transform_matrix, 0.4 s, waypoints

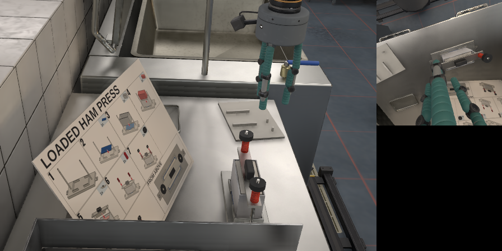R 574 51 243, 0 1 -100, -43 90 1, 54. Base. Camera 801 899 706, -5 -84 -54, -100 3 5
matrix: -0.905 -0.426 -0.005 0.574 -0.426 0.905 0.010 0.051 0.000 0.011 -1.000 0.243; gripper: 0.054
base: 0.000 0.000 0.000

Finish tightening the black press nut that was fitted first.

done
